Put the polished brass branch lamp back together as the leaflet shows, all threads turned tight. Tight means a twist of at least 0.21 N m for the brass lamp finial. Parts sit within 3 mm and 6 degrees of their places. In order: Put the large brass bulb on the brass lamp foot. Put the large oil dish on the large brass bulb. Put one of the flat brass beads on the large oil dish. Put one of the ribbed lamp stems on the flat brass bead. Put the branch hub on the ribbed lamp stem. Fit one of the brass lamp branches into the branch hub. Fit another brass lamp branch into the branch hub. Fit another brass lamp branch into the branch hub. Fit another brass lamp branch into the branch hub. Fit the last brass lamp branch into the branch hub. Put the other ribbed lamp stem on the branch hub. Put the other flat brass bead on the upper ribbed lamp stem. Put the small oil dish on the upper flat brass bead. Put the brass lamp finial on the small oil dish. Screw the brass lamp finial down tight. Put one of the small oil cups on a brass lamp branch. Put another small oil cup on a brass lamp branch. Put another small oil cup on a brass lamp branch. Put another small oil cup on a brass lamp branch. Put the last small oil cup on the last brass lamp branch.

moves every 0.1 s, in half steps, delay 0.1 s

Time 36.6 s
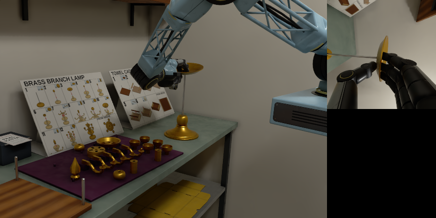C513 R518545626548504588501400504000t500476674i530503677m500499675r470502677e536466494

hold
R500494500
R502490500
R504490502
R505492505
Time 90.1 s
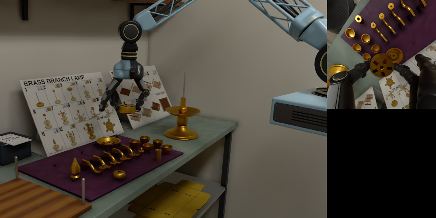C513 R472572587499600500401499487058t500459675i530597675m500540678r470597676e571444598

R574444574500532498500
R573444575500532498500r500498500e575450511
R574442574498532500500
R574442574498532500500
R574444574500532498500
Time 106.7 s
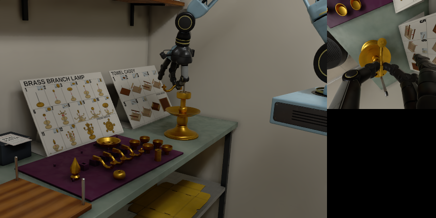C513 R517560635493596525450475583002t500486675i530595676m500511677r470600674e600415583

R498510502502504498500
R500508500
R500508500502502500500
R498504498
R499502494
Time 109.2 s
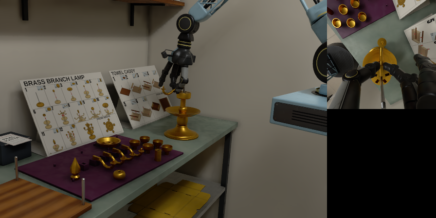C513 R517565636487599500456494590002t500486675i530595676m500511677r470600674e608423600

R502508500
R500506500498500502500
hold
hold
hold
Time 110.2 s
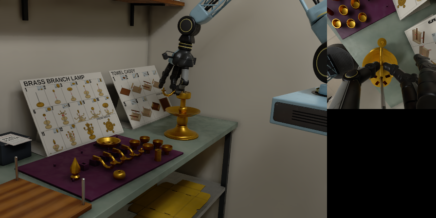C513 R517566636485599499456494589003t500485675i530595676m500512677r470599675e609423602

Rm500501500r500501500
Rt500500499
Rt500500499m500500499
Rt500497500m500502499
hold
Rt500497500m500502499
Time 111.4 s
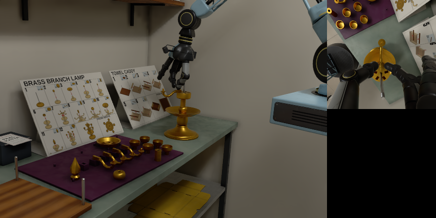C513 R517555636486599499451493587015t500480676i530615665m500518678r470617664e613419598

R468476452500456498500r500506494
R458508434500454498500
R452526428502454498500
R451536423502454498500i500501499r500502499
R451538423502452498500e455530519
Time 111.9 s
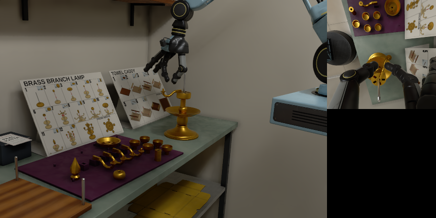C513 R507553621488599496422493562015t500480676i530624658m500518678r470624657e607422599

R451540423502454498500e453532520
R453538424502454498500
R451538421502454500500
R451538421502454500500
R451538423502454500500
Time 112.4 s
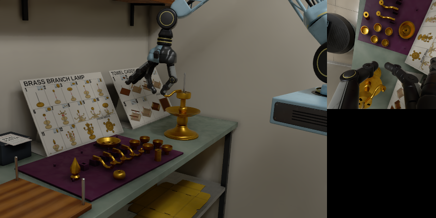C513 R495563602492599494403494525015t500480676i530625657m500518678r470625657e594430602

R451538423504454500500
R451538423504454502500e441540503
R451538423502454502500
R453538426502454502500
R453540424504454502500
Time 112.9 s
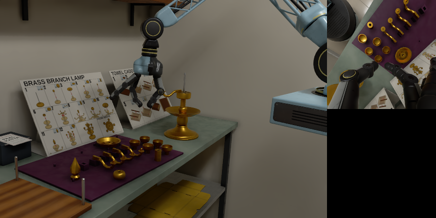C513 R482573582494600493402493484015t500480676i530625657m500518678r470625657e579441602

R451538421504454502500
R451538421502454502500e439550488
R451538423502454502500e439552488
R451538423502454502500e440552483
R451538421501454504500e440550479
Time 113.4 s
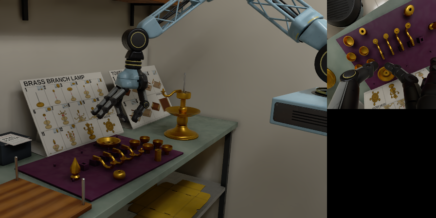C513 R470583563496600494416494446015t500480676i530625657m500518678r470625657e562453599

R453540424501456504500e441552475
R454542428501458504500e443554475
R461546437501462504500e449552476
R475548459502474502500e462544483
R488540480502488502500
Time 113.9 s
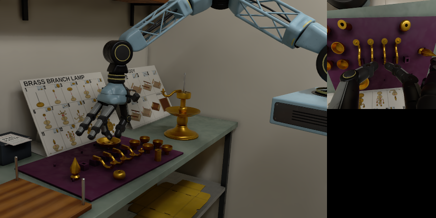C513 R458594545497600494442493419015t500480676i530625657m500518678r470625657e548467593

R497522494
hold
hold
hold
hold
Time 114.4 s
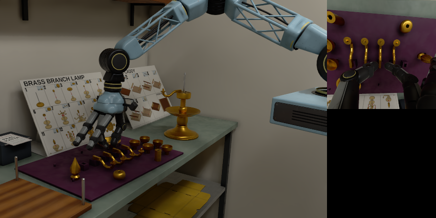C513 R457598543496600495444493417015t500480676i530625657m500518678r470625657e547468592

R500520504
R499540508
R499552508
R498544504
R502528500
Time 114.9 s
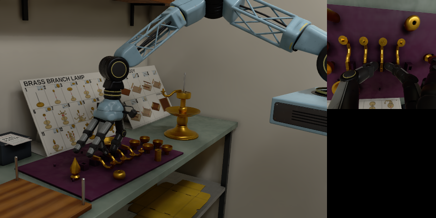C513 R457607545496600494444493417015t500480676i530625657m500518678r470625657e545473592

hold
hold
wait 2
Rt500502500m500498500
Rt500505500m500495500
Rt500505500m500495500
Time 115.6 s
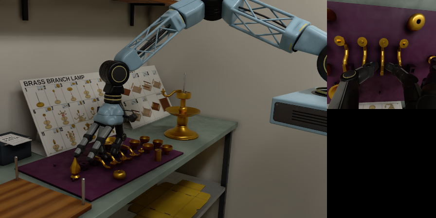C513 R457609545496600495444493417014t500480676i530625657m500517678r470625657e544474592

Rt500505500m500499500
R500500500t500505500
Rt500505500
Rt500501499m500498499
Rt500508496i500497503m500485494r500498502
Rt500516492i500493506m500473487r500495505
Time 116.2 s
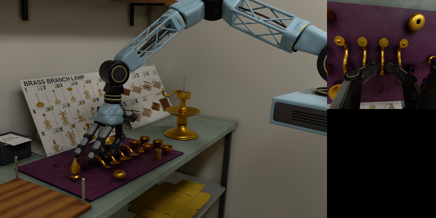C513 R457608545496600495444493417007t500486676i530625657m500516678r470625657e544474592

Rt500522489i500493506m500466482r500491508
Rt500516492i500492506m500474487r500491507
Rt500510496i500492506m500483493r500492506
Rt500509496i500492506m500486494r500492506
Ri500492505m500485494r500492505
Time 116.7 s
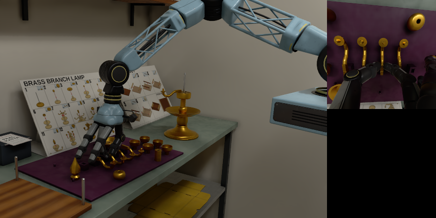C513 R457609545496600495444493417003t500487675i530614666m500514678r470613666e544474592

R500496500i500492505r500492505
R500482500i500492505r500496503
R502466500i500492505r500495503e513484508
R504450502t500510496i500493504m500483493r500497502
R511444509t500509496i500496502m500485494r500500499
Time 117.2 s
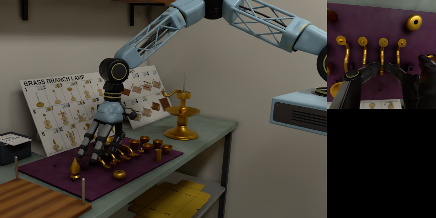C513 R457604545496600495444493417003t500487675i530601674m500514678r470604673e546471593

R535440524498496502500t500510496i500498501m500483493r500500499
R565444542498492502500t500512494i500498501m500480491r500499500
R588452555496490501500t500515493m500477489r500495503e582442556
R594458558496488501500t500517492m500474487r500494503e589448561
R595464560498488502500t500518491m500471485e594452558
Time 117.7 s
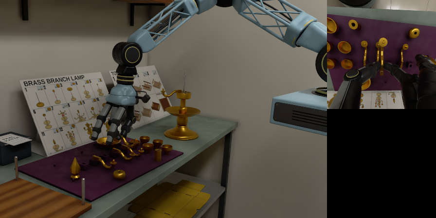C513 R471591553494600493449491415003t500487675i530598675m500513678r470601674e563457603

R595462562498488502500t500520489m500468482
R593462562496488501500i500499500r500497501
R593462566496488501500t500520490
R590462570496488501500i500499500e607468547
R588462571496488501500i500498500e609476548
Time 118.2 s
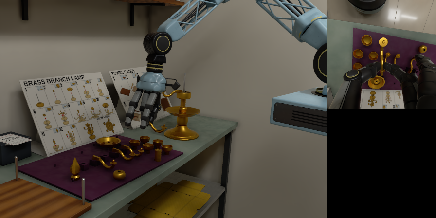C513 R495581569492599490459488410002t500488675i530596676m500513678r470595676e589445614

R583462577496488501500e611482546
R579462580496488500500e612486540
R575462582496488500500e610494538
R570462585496488501500e611498534
R568462589496488501500e609502532
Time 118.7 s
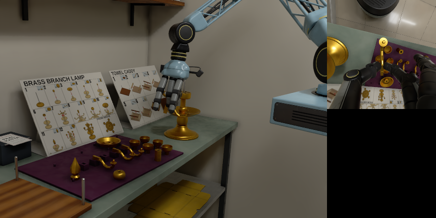C513 R515572588491599487469484406002t500488675i530594676m500513678r470595676e618441624

R565462593496488501500e605508527
R559462594496488501500e600514526
R555462595498488502500e592518523
R553464597498488502500
R552464599496488500500
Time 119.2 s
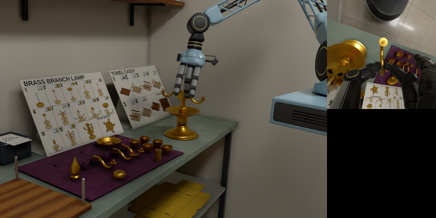C513 R531562611490598483480481404002t500488675i530594676m500513678r470595676e643444630

R550464599496488500500
R546466598496488501500
R529480592498490502500e538536521
R508498584498492500500
R483520554
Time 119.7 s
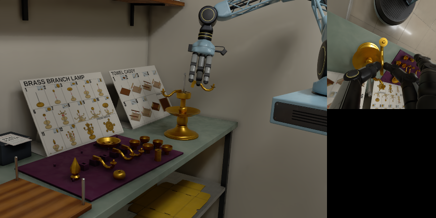C513 R542554636490597479490478403002t500488675i530594676m500513678r470595676e656452635

R473530523500498500500
R480522502
hold
R500500500
hold
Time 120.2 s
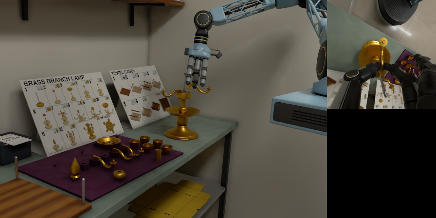C513 R538559641491597478491477403002t500488675i530594676m500513678r470595676e652456637

hold
hold
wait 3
R498500498
hold
hold
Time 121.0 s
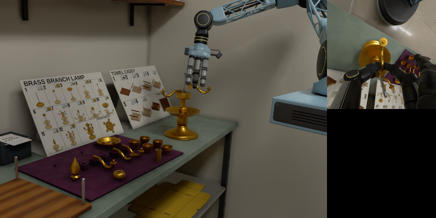C513 R538559640491597478491477403002t500488675i530594676m500513678r470595676e652456637

hold
R498502504497498496500
R495506505491496493500
R493510507489496493500
R495510505489496495500
R498508504493498495500
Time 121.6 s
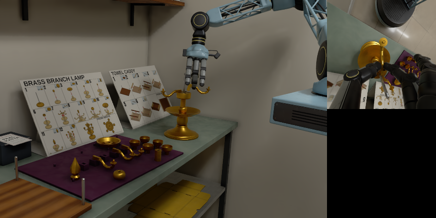C513 R537561642495596473493472404002t500488675i530594676m500513678r470595676e648460640

R500508502
R502506502
R504502500
R504500502
R504500502502500498500
